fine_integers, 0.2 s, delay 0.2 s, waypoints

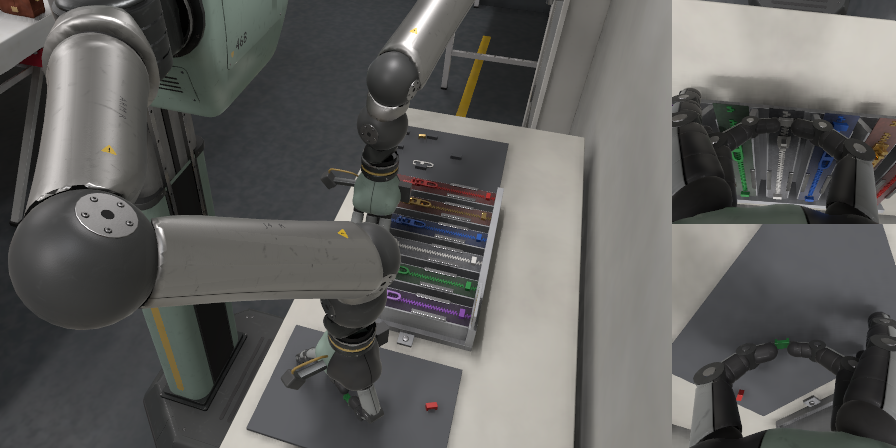R 385 -328 16, -2 3 -100, -79 61 3, 9, tips 0 -16 129, 23 92 138, 0 11 130, -23 91 137. L 342 -34 49, 0 -3 -100, 0 100 -3, 10, tips 0 16 128, 23 -91 138, 0 -11 130, -23 -91 139. Base. Camera 511 -760 761, -23 70 -67, 95 31 0
38483,-32789,1594,13783,-28125,-526,927,0,-1590,12867,2303,9191,13760,0,1106,13041,-2303,9120,13741,34170,-3445,4882,-43,31376,-467,1017,0,1647,12842,2303,-9103,13809,0,-1139,13000,-2303,-9105,13853,0,0,0

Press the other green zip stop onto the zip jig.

38434,-32803,1575,13786,-28122,-526,494,0,-1413,12785,2303,9157,13786,0,948,12894,-2303,9071,13773,34170,-3444,4882,-135,31378,-495,1067,0,1748,12850,2303,-9095,13816,0,-1238,13010,-2303,-9213,13849,-19,20,6
